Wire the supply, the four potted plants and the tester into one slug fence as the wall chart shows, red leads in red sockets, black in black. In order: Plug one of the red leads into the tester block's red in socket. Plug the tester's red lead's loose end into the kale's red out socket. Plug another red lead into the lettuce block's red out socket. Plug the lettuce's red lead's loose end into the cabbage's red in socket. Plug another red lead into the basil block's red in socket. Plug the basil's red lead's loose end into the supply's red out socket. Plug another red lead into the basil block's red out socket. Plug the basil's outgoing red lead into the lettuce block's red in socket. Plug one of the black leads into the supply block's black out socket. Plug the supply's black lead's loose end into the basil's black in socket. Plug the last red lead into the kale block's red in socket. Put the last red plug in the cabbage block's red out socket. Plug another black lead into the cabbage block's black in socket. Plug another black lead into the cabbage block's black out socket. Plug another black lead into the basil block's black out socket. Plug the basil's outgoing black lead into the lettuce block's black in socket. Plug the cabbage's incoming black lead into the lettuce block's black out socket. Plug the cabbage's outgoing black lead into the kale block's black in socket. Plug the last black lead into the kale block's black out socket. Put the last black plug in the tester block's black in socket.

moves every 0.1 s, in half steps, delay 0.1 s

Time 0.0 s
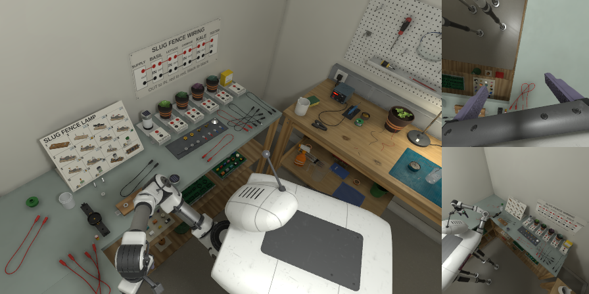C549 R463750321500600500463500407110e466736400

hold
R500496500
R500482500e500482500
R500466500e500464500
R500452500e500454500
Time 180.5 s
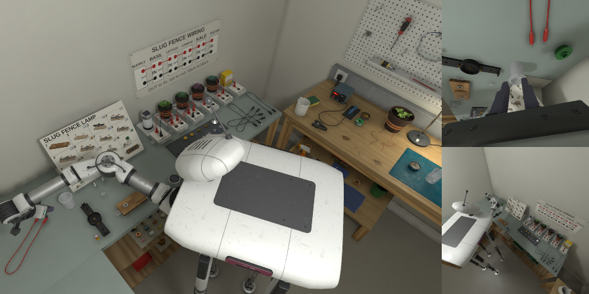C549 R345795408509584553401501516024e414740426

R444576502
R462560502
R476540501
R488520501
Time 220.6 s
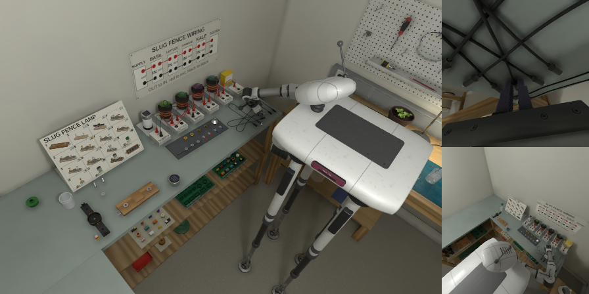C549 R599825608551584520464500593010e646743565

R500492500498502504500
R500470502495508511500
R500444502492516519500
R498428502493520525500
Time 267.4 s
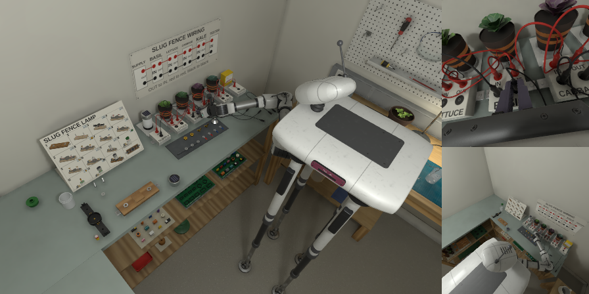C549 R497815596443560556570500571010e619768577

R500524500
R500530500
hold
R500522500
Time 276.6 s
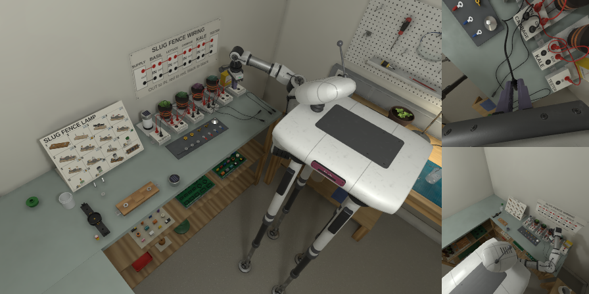C549 R547776610504600502460500591010e624733570

R415458473493528525500
R414460471493530525500
R414464469495530527500
R416474465497528526500
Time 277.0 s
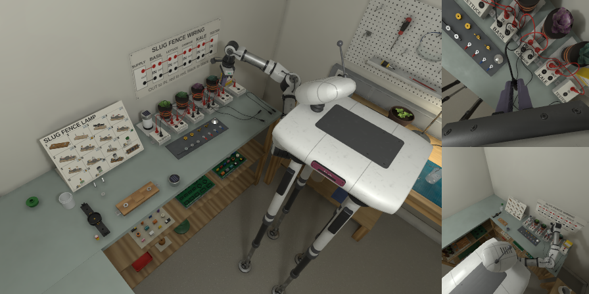C549 R528767604486599497480501598010e616732571

R415482461499528526500
R417492455499530526500
R418502451499530526500
R422512446501528526500e493518509
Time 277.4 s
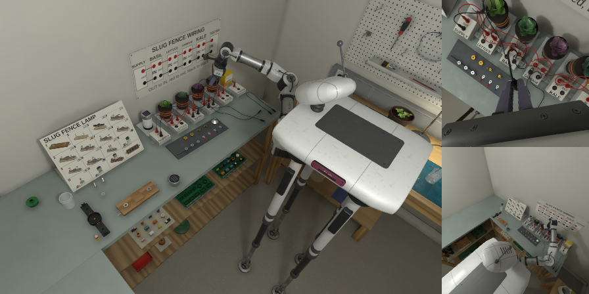C549 R510763596468595500501500600010e612731571

R424520444503528526500e489530513
R424524444505530528500e485518508
R424524444507530525500e480500500
R425524442507528525500e470492497
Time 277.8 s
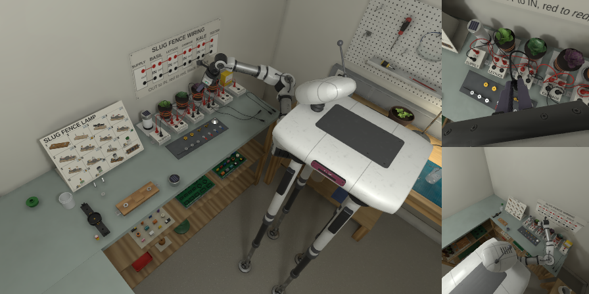C549 R494766585452587511523500597010e610735572

R427524442509528525500e456508503
R430530445509530525500e446514504
R430540447511530525500e436506499
R438554452513530523500e431506495
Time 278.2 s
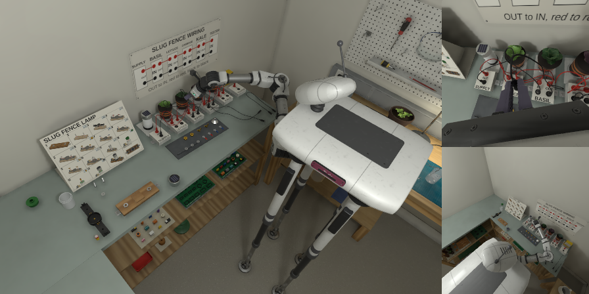C549 R478772573441576528543500590010e601736573

R453570461512530521500
R469586475514530521500
R483594488516530520500
R493594493514524517500e447542498
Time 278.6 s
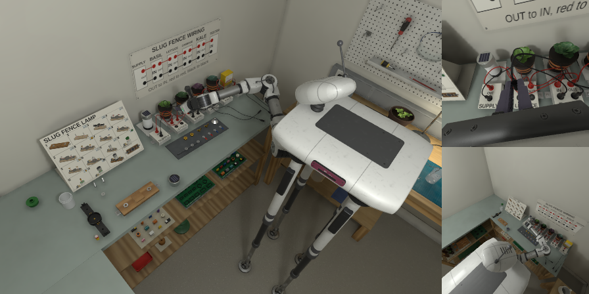C549 R467786565438563547561500579010e586740572

R500592496507514511500e466538500
R502576500503506506500e478536500
R502554502
R500532500
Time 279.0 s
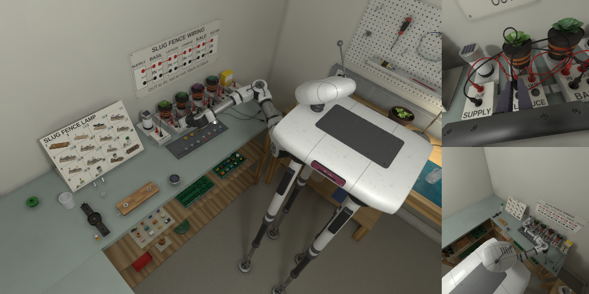C549 R466805564439554559570501572010e578749572

hold
hold
hold
hold
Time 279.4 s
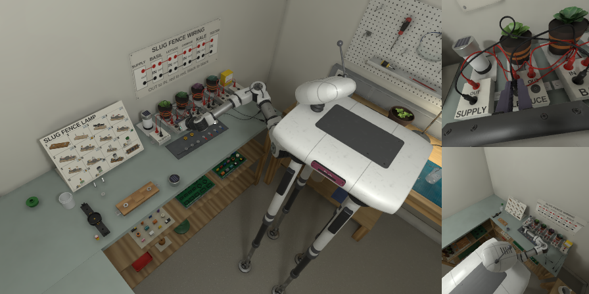C549 R466809564439554559570501572010e577751572

R496504500498500498500
R492510501495500494500
R494514501
R498512500
R500512500
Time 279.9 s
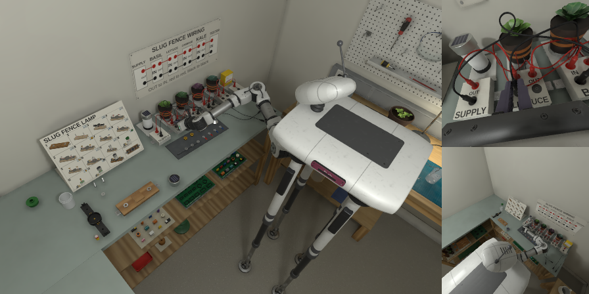C549 R465810565441557558570500571010e576752572

R500510500
R500512500
R500514500
R500514500
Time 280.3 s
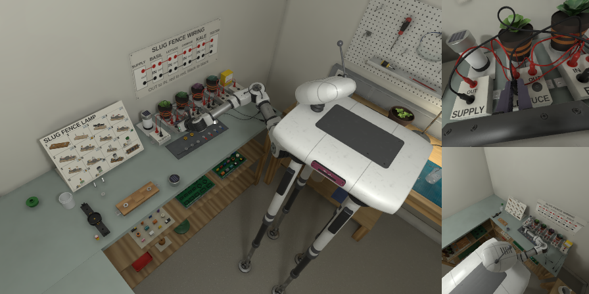C549 R465812565441556557570500572010e576753572

R500512500
R500510500
hold
hold
R500516502
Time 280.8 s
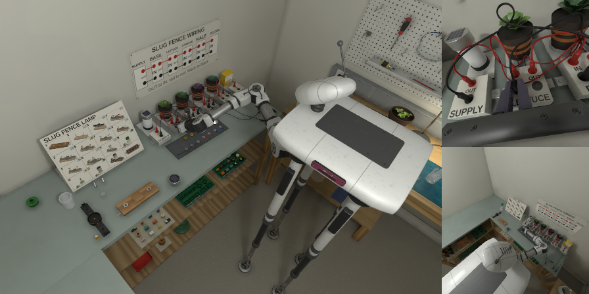C549 R465814564440556558570500572010e576754572

R500524500
R500528502
R498530502
hold
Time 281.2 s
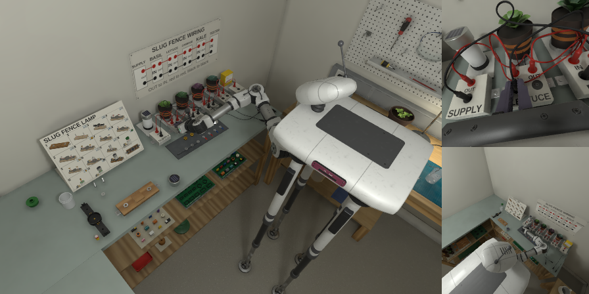C549 R466815564440555558570500572010e575756573

hold
R500512502
R500502502e500486498
R500500502e496488496
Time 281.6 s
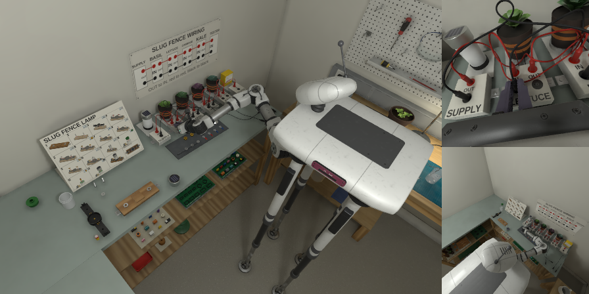C549 R466815564440555558570500572010e575756573

R500498502
R500496500
hold
hold
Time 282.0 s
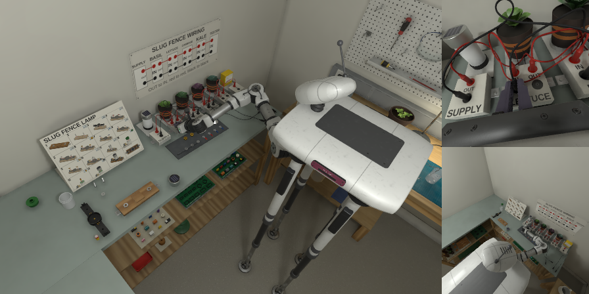C549 R465815565441557557570500572010e575755572

R500496500502500500514
hold
hold
hold
R500502500
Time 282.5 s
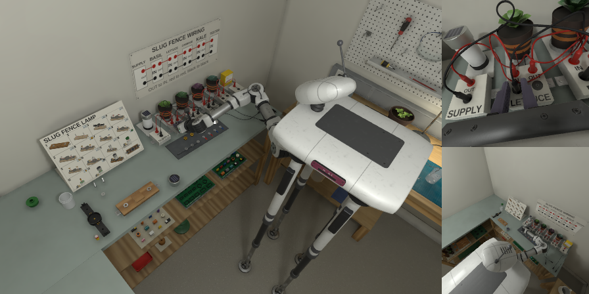C549 R465814565441556558570500572024e575754572

hold
R506498495
R515488488
R527472475498500500500
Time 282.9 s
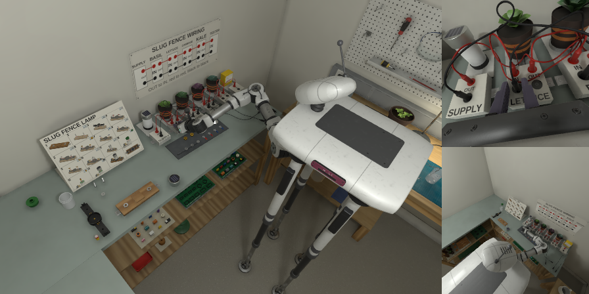C549 R466814564441556558570500572024e575754572

R544456457498500498500
R555442448493498493500e528450499
R557432448486494483500
R560430455480492478500
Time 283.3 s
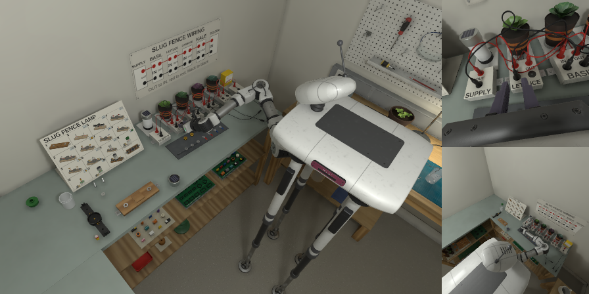C549 R475804555442560555569500572024e580748573

R569432466479492476500
R581448487479492474500
R592470510479492474500
R598488530479492474500
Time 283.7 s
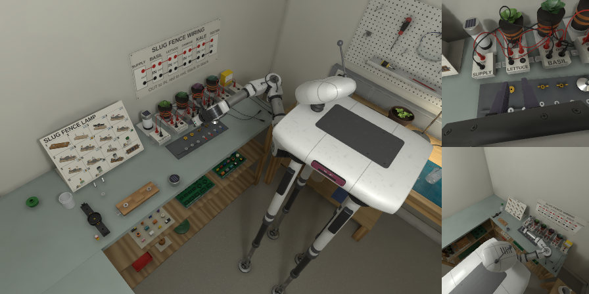C549 R491792549451577542565500576024e593737572

R601500539479492474500
R599506544479492474500
R598508546479492474500
R598508546481492472500
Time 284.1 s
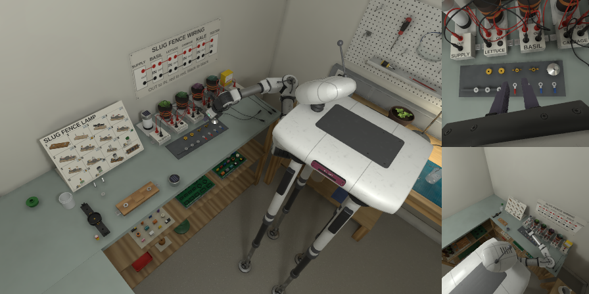C549 R512792557464589527560500580024e615737573

R599508546481492472500
R599508546481492472500
R598508546483492472500
R598508546483492472500
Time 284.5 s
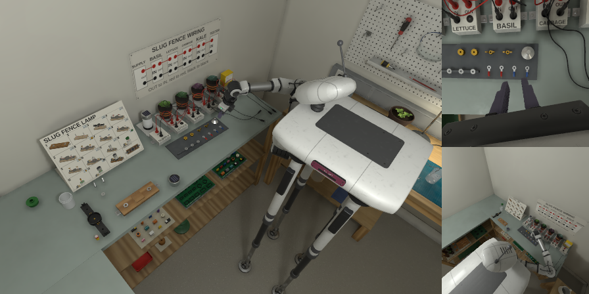C549 R532793566481597512555500583024e632740570

R599508546483492472500
R599508546483492472500
R599508544485492471500
R599508544485492471500
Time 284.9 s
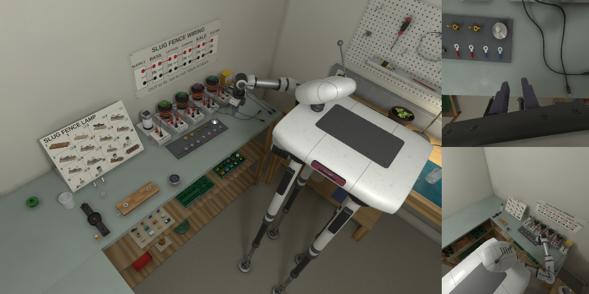C549 R553795575500600499550501587024e642742566

R599510544485492471500
R597510544487492469500
R597510544487492469500e510468483
R597514544487492469500e504468485
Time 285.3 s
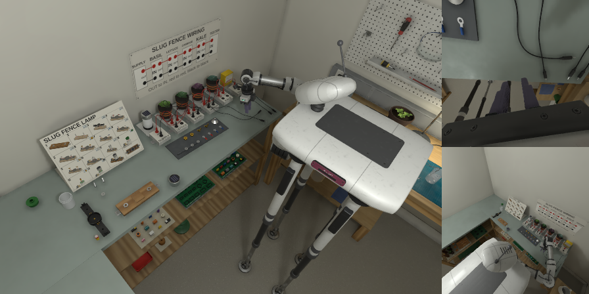C549 R574797584521597489545501589024e648741563

R597522544487492469500
R587538539489490471500
R572560532489490471500e485502510
R551564523491492475500e477492511
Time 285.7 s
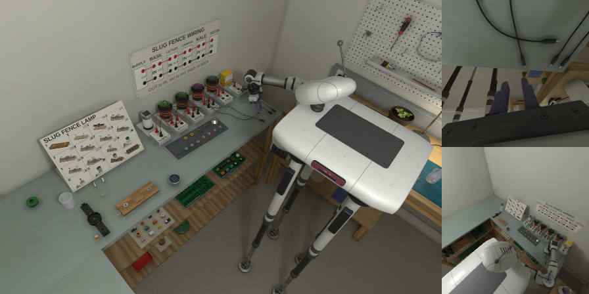C549 R594803592541589482539501592024e649738561

R532550515496496484500e481498510
R515528506499498494500
R506512503
hold
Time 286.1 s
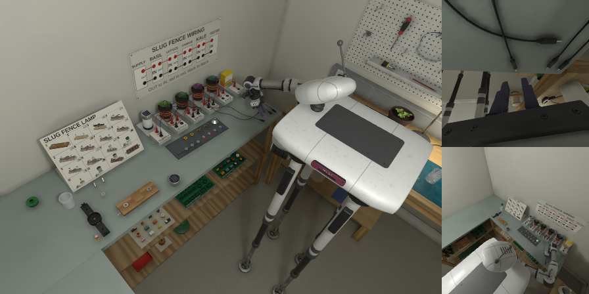C549 R600812594550584480537501593024e646738563

hold
hold
R500524500500498500500
R500550500
R498560500500496500500
